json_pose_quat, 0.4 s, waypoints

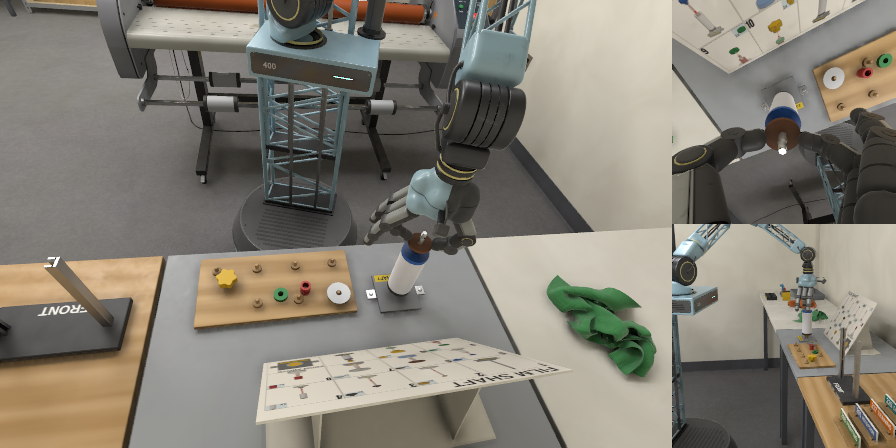R 646 362 203, 0 0 -100, -19 -98 0, 38, tips 0 -34 158, 30 95 176, 0 27 161, -30 97 176. Base. Camera 1073 194 701, -66 0 -75, -13 99 11
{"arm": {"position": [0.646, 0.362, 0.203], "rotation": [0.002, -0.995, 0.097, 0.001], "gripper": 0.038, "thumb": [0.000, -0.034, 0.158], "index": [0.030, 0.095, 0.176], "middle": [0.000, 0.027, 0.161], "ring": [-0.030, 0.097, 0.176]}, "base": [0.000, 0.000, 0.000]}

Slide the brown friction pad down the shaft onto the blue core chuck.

{"arm": {"position": [0.646, 0.361, 0.178], "gripper": 0.023, "thumb": [0.000, -0.030, 0.157], "middle": [0.000, 0.021, 0.158], "ring": [-0.030, 0.098, 0.175]}}
